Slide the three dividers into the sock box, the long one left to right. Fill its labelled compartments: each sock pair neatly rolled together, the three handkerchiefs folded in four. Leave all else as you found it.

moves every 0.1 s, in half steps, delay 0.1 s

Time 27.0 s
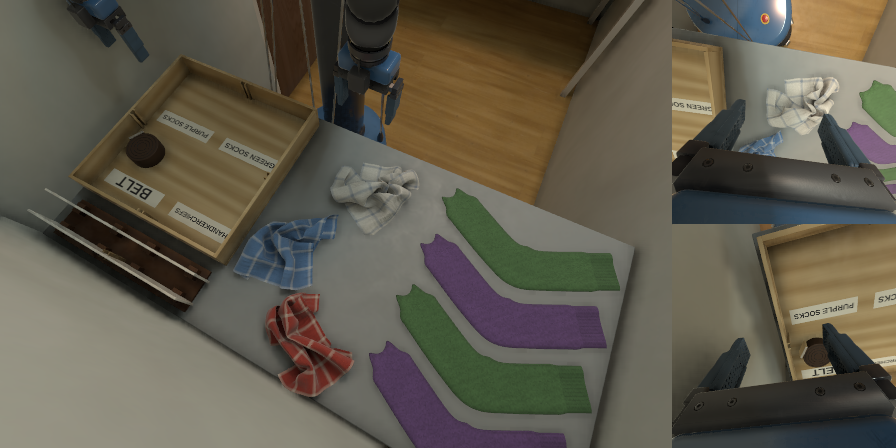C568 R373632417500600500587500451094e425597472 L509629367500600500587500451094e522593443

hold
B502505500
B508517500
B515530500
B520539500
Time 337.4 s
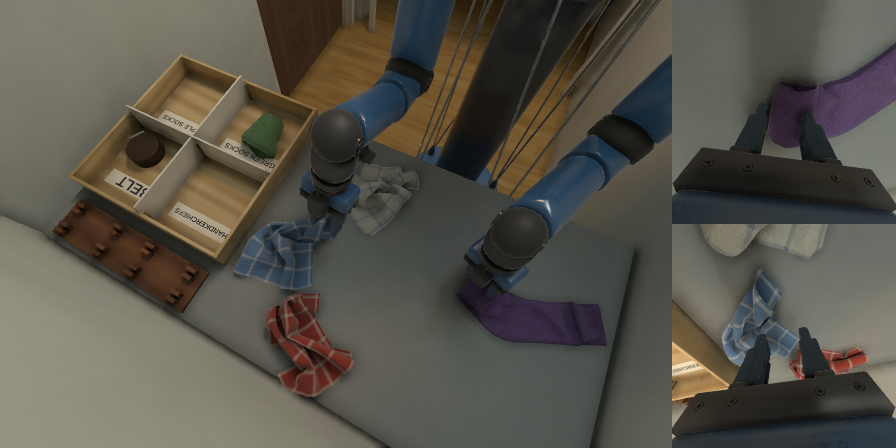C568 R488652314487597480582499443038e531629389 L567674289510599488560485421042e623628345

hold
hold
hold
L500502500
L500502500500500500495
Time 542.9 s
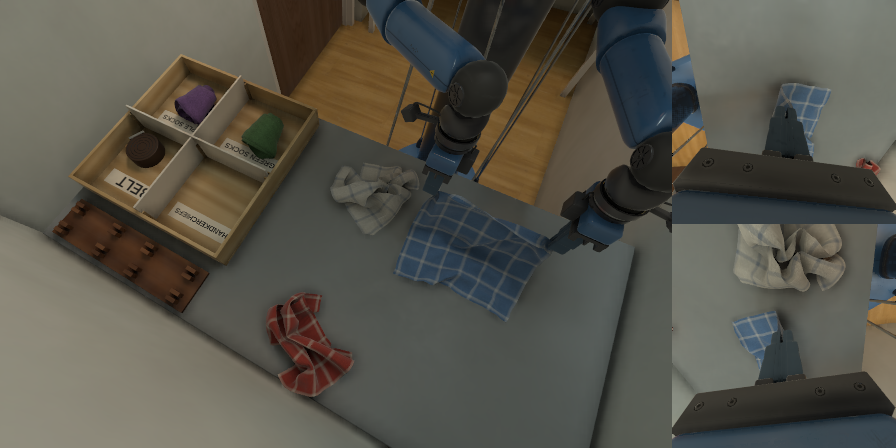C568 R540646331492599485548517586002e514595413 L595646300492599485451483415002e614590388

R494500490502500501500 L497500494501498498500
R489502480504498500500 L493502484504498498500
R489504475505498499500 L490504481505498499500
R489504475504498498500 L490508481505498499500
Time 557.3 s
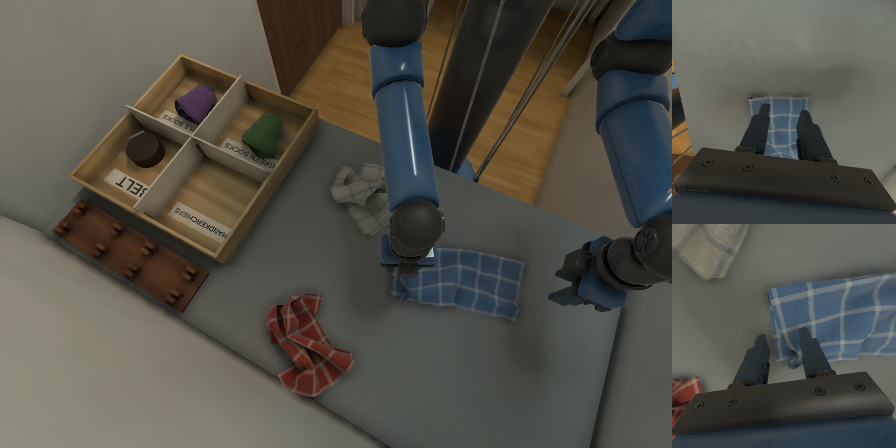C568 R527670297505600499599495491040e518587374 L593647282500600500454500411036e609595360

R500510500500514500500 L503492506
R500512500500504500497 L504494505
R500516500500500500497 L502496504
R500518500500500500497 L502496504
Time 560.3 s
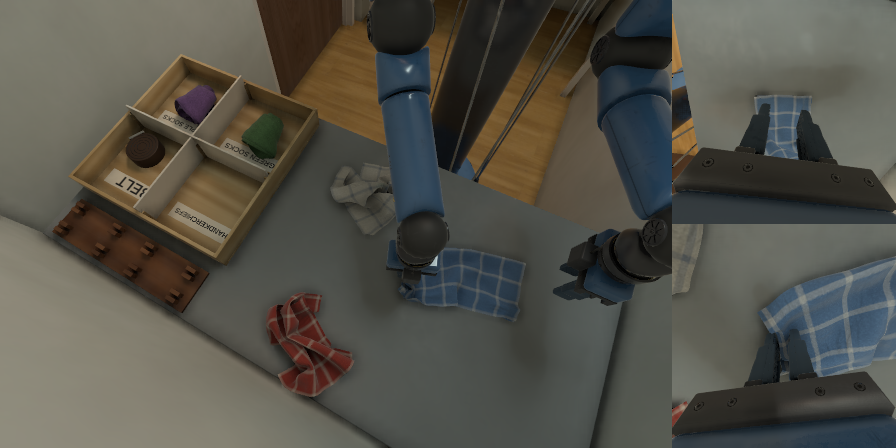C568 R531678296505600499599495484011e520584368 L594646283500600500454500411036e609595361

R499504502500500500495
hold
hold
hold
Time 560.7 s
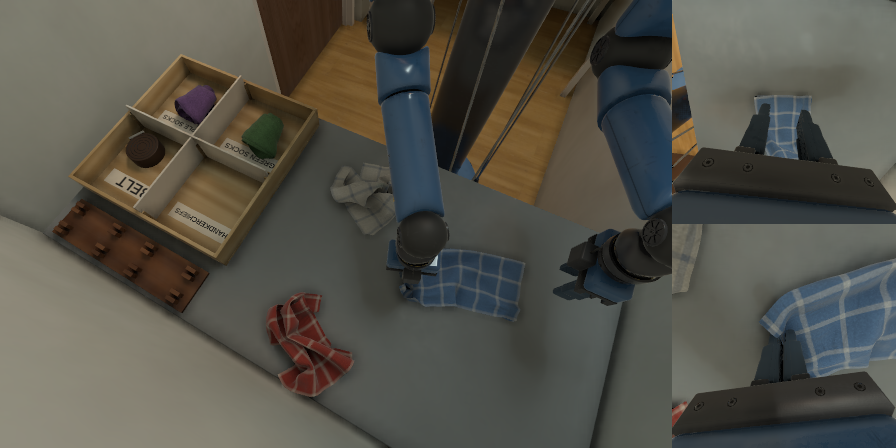C568 R531678296505600499599495484004e520584368 L594646283500600500454500411036e609595361

hold
hold
R501496503502500501500 L500500500
R501486503501500503500
R502480501501500503500
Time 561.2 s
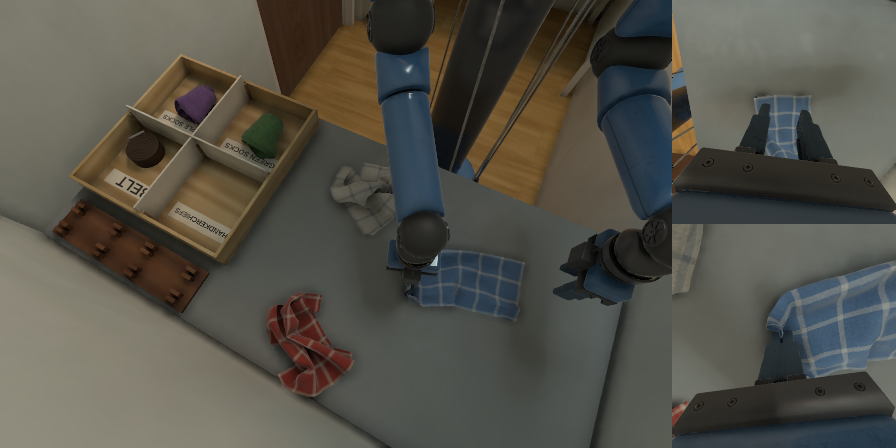C568 R531677297504600499599496484002e520585370 L594646283500600500454500411036e609595361

R502480501501500503500
R502480501501500503500
R503480499501500503500
R503478499502500504500
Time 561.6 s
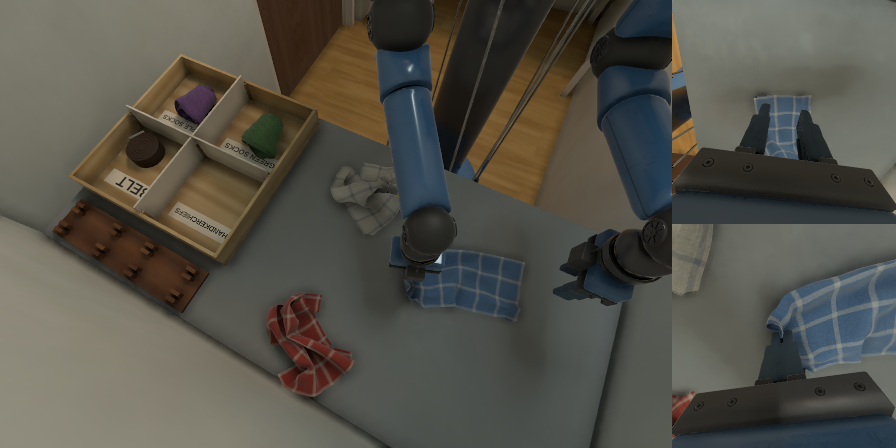C568 R531672297502600500599498484002e520586371 L594646283500600500454500411036e609595361

R503480499
R503488499501500503500
hold
hold
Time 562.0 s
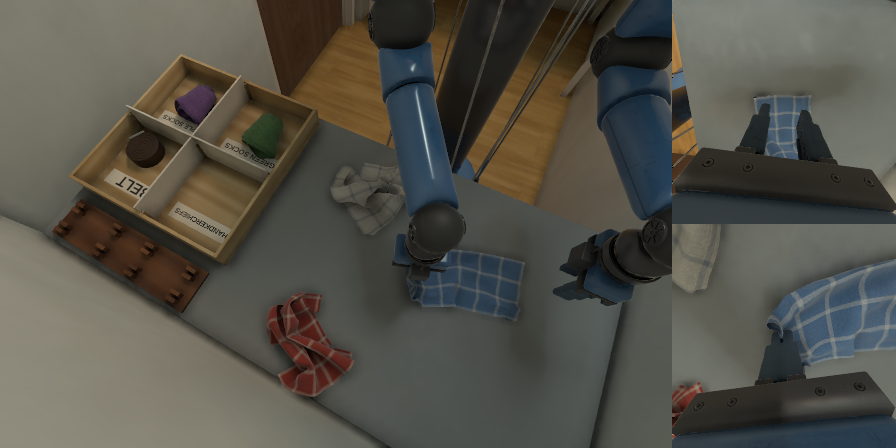C568 R532669297500600501599500484002e521586371 L594646283500600500454500411036e609595361

hold
R498494499 L500494500
R500482500e499484502 L500482500e500482500
R499466502e499466502 L500466500e500464500
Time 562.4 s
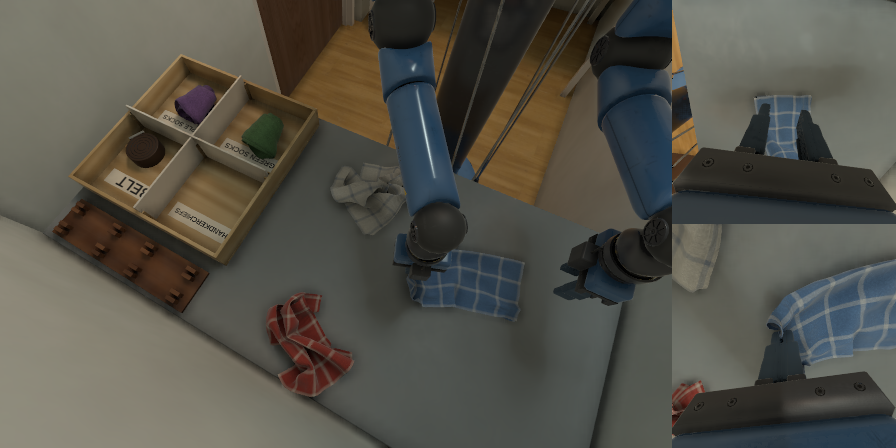C568 R532667296500600501599500484002e520585372 L594644283500600500454500411036e609594361

R500456500e499458502 L500458500e500456500
R499458502e499460502 L501458503e500460500
R502466501e500462500 L501466503e501462503
R500482500e500476500 L500482500e500476500
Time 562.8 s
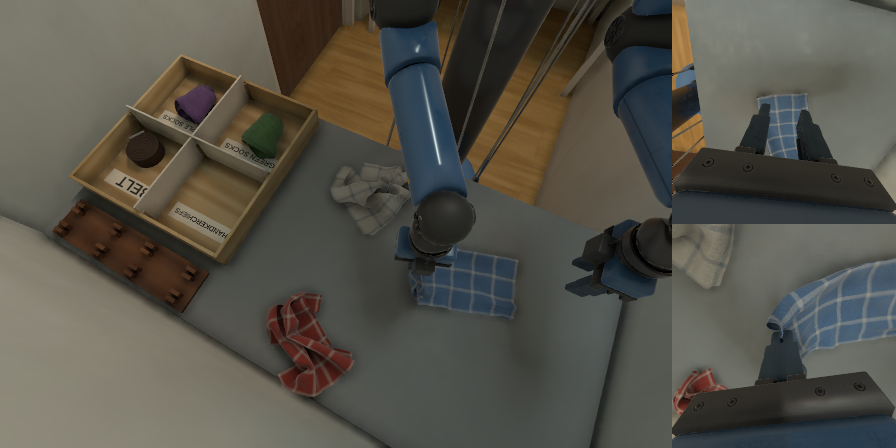C568 R532658297500600500599500484002e520576372 L594635283500600500454500411036e609585361

hold
hold
hold
hold
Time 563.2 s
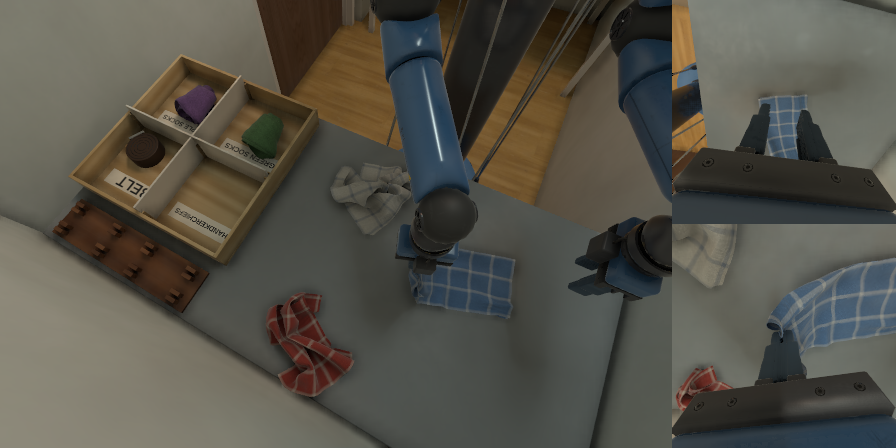C568 R532658296500600500599500484002e520575372 L594635283500600500454500411036e609584361

R512482500
R523466497500502500500
R524460495
R519460495500504500500
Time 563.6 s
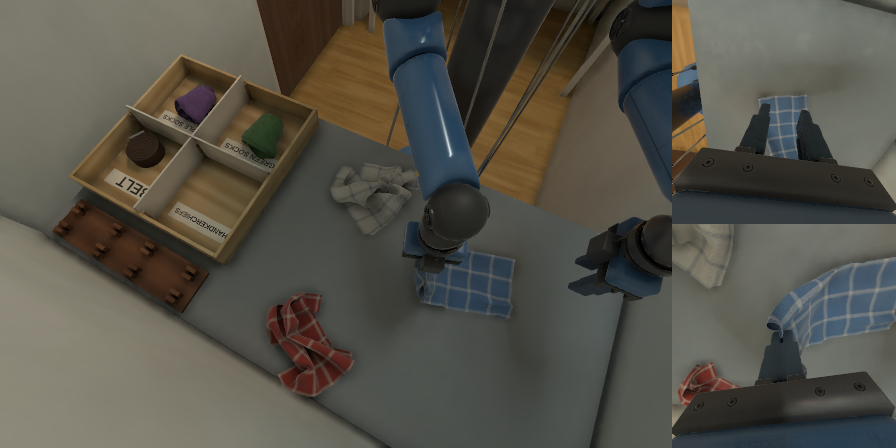C568 R535652296500600500599500483002e522575372 L594634283500600500454500411036e609584361

R516458496
R511458497500502500500
R508456498500502500500
R505454499500504500500
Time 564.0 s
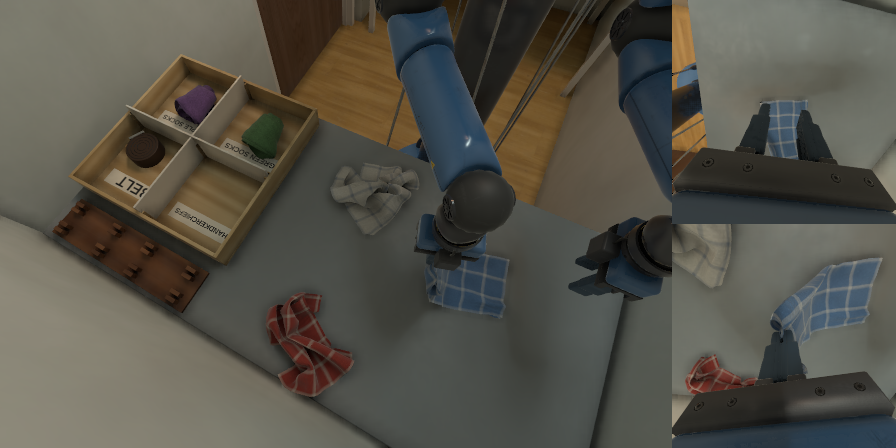C568 R538643295500600500598500481002e522575373 L594634283500600500454500411036e609584361

R501452498500506500500
R497450498498506499500
R492446498497506501500
R490444497499506502500
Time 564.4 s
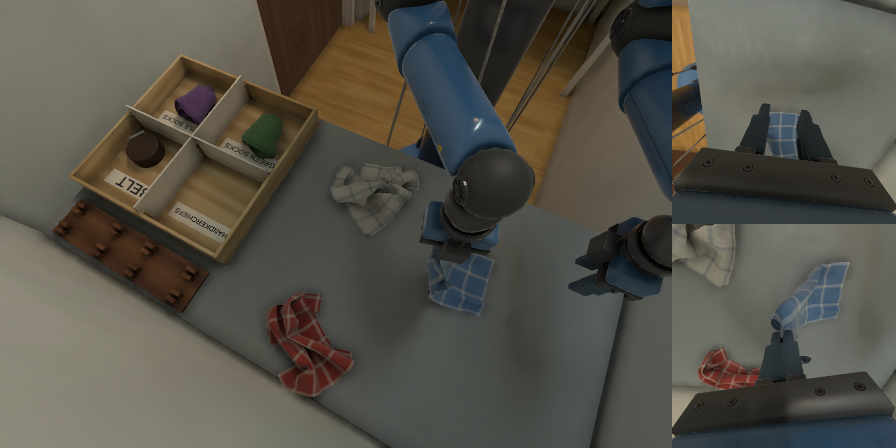C568 R537631295500600498597500477002e522576374 L594634283500600500454500411036e609584361

R489444496499508502500
R486446496499508502500
R483452497499506502500
R481458496497506501500
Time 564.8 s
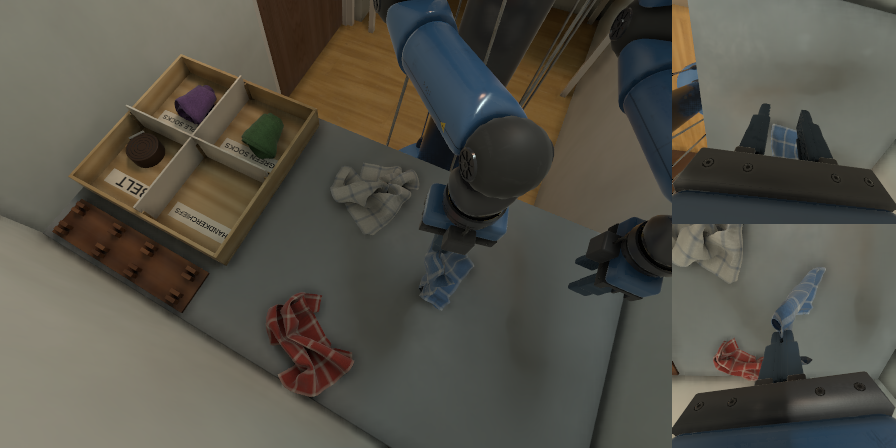C568 R534620294499600497596501472002e521575373 L594634283500600500454500411036e609584361

R480466498497508501500
R478470499500508500500
R469472501500506500500
R464472502499506502500
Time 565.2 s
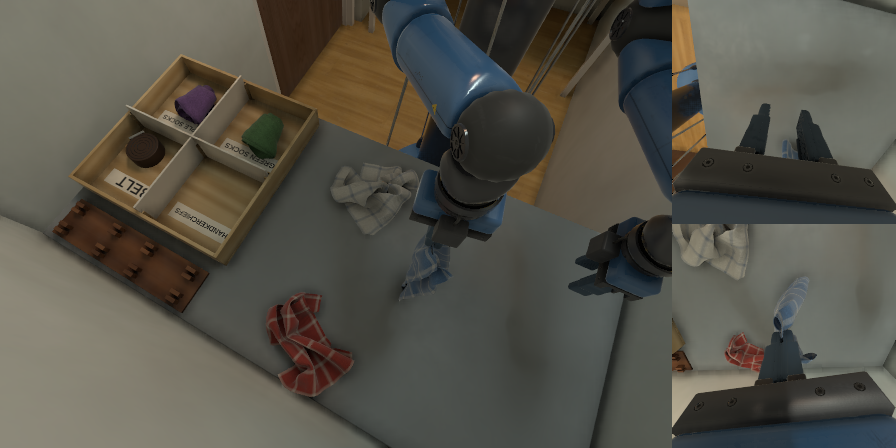C568 R529612293499600496594500467002e520575372 L594634283500600500454500411036e609584361

R460476505499508502500
R456478504500508500500
R450480506500508500500
R447484508500508500500
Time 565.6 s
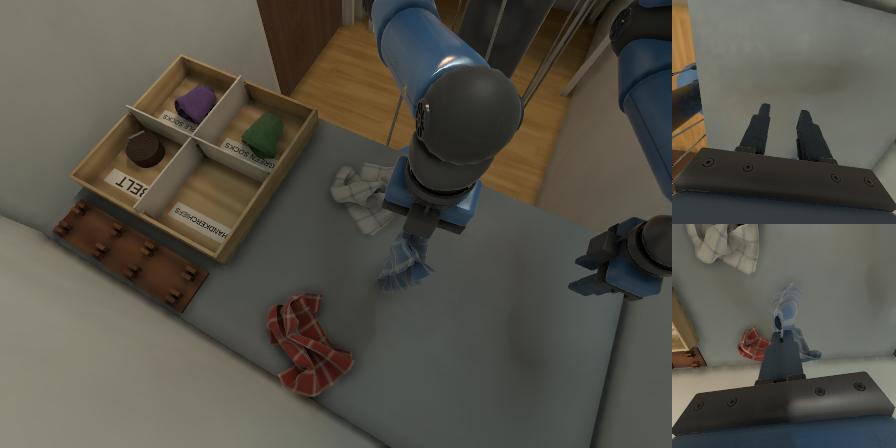C568 R519608294498600496592500461002e517575372 L594634283500600500454500411036e609584361

R444488509499506502500
R445490507499506502500
R466494503
R490498501500502500500
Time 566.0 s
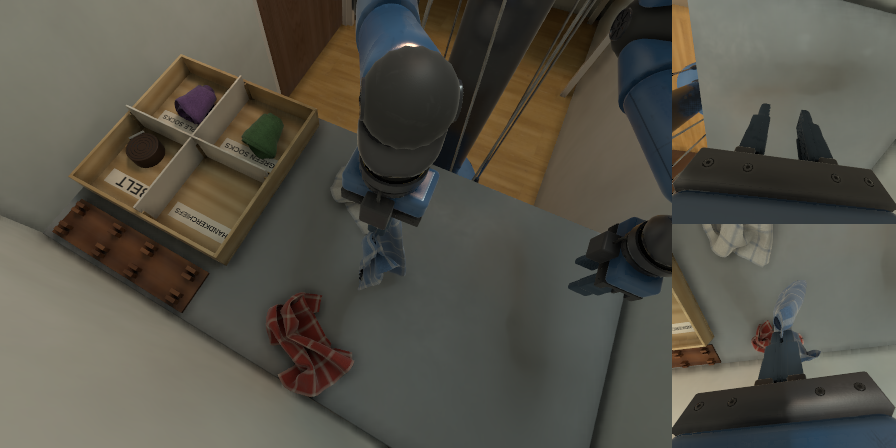C568 R509606296498600495590500457002e513576373 L594634283500600500454500411036e609584361

hold
hold
hold
hold
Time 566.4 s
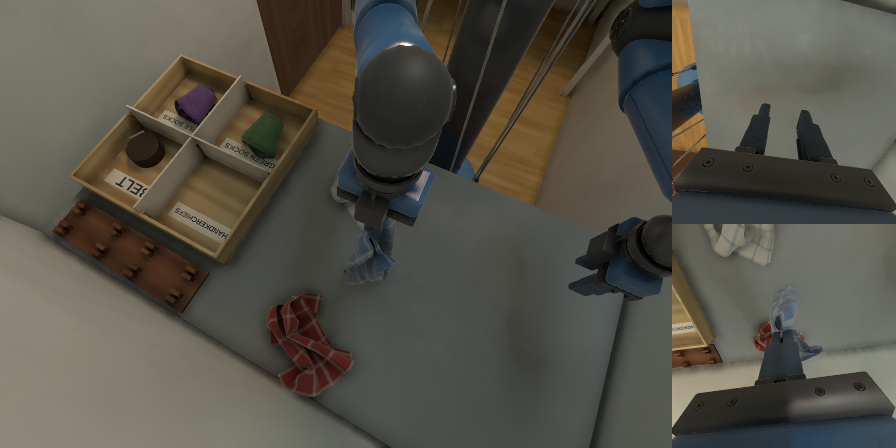C568 R509606296497600495590500457002e513576373 L594634283500600500454500411036e609584361

hold
hold
hold
hold
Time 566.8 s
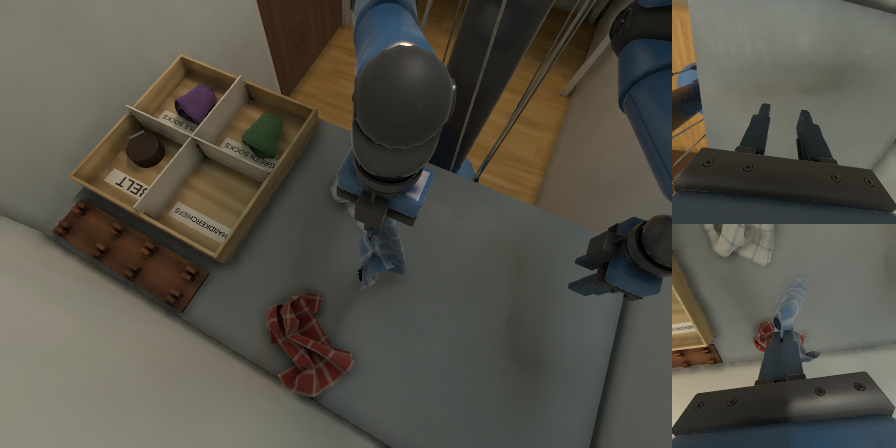C568 R509606296497600495590500457002e513576373 L594634283500600500454500411036e609584361

hold
hold
hold
hold
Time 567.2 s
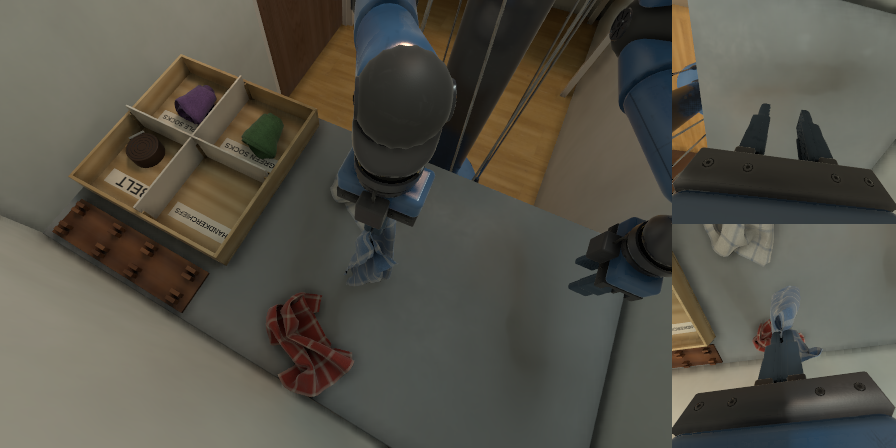C568 R509606296497600495590500457002e513576373 L594634283500600500454500411036e609584361

hold
hold
hold
hold
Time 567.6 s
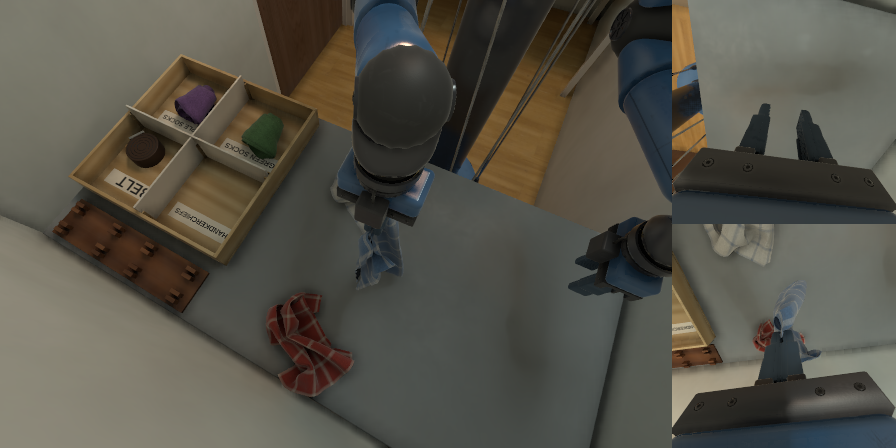C568 R509606296497600495590500457002e513576373 L594634283500600500454500411036e609584361

hold
hold
hold
hold
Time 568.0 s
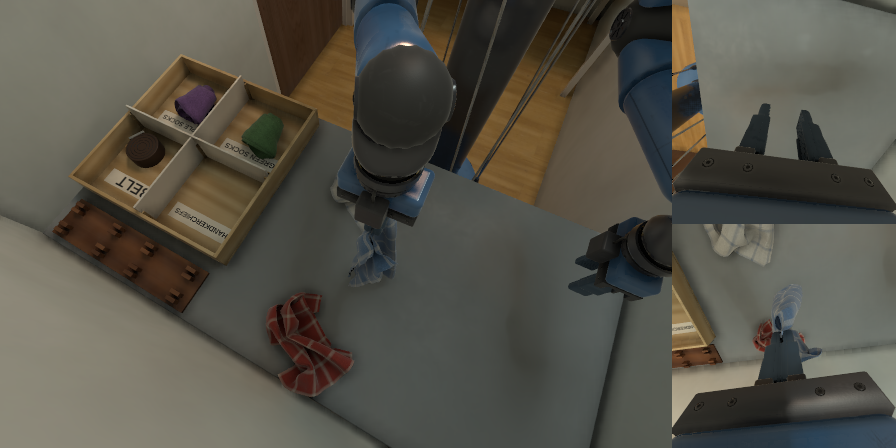C568 R509606296497600495590500457002e513576373 L594634283500600500454500411036e609584361

hold
hold
hold
hold
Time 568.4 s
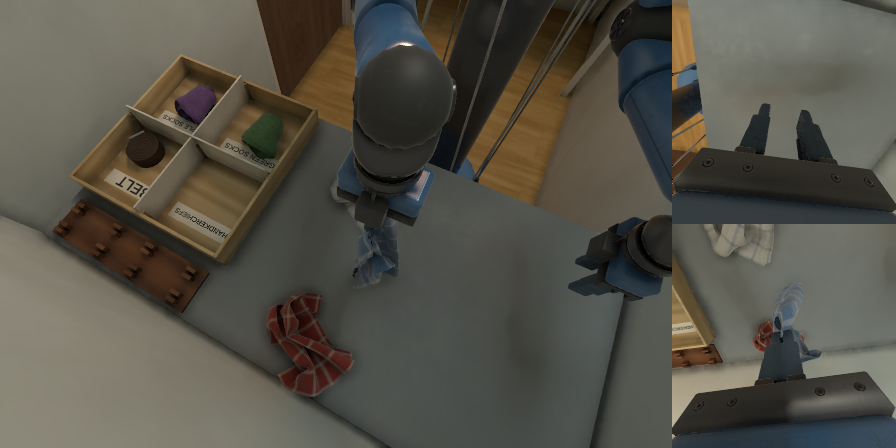C568 R509606296497600495590500457002e513576373 L594634283500600500454500411036e609584361

hold
hold
hold
hold
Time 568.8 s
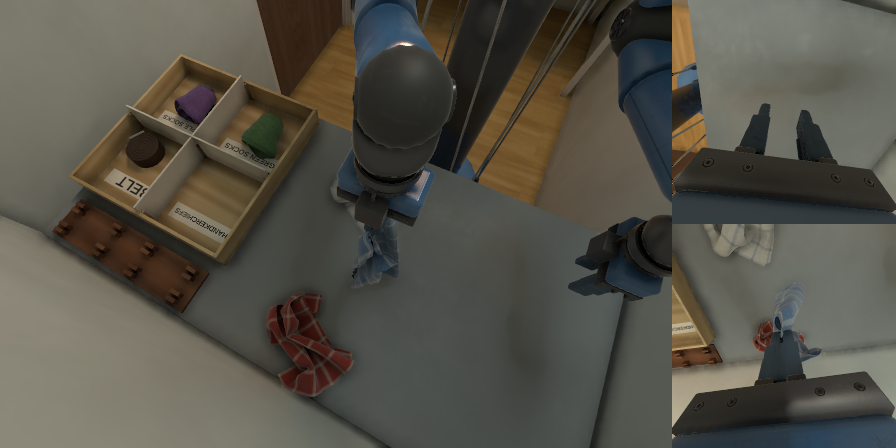C568 R509606296497600495590500457002e513576373 L594634283500600500454500411036e609584361

hold
hold
hold
hold
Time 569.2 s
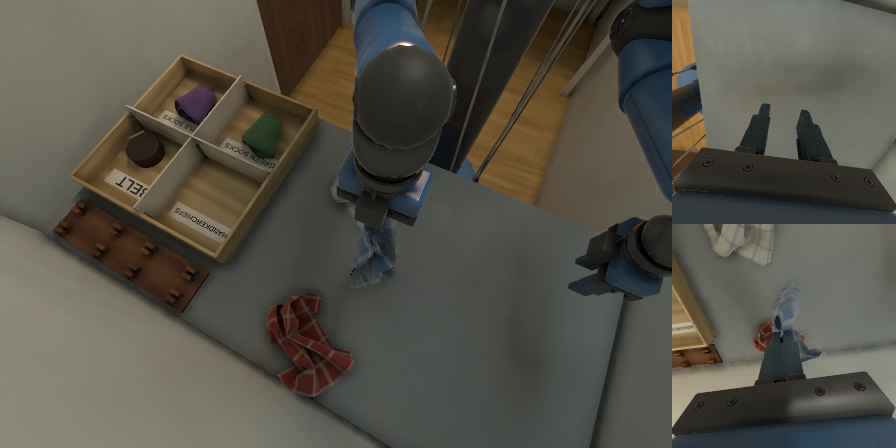C568 R509606296497600495590500457002e513576373 L594634283500600500454500411036e609584361

hold
hold
hold
hold
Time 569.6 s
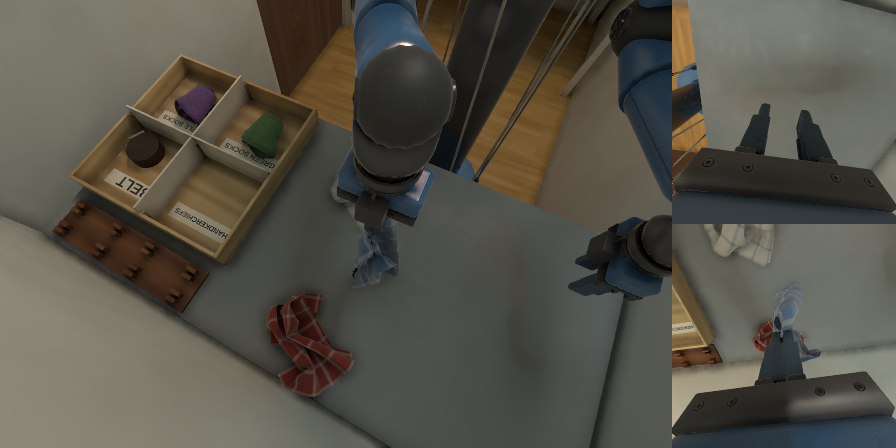C568 R509606296497600495590500457002e513576373 L594634283500600500454500411036e609584361

hold
hold
hold
hold
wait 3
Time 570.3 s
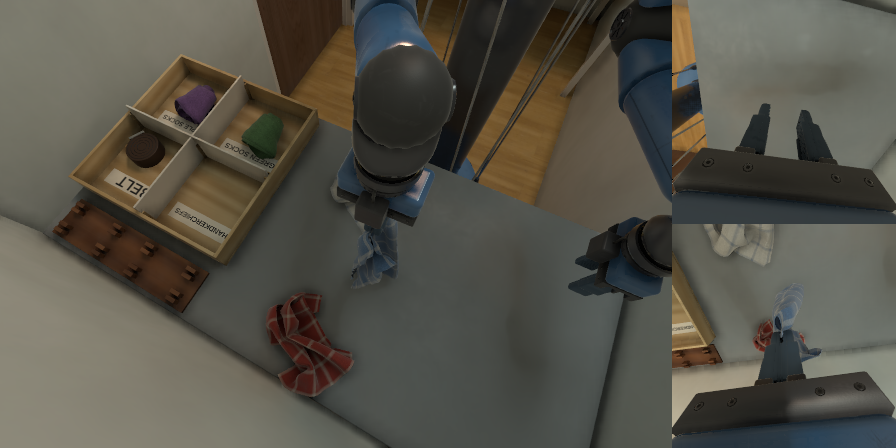C568 R509606296497600495590500457002e513576373 L594634283500600500454500411036e609584361

hold
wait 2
R485494505497500501500
R469488510494502503500
R463488511494502503500
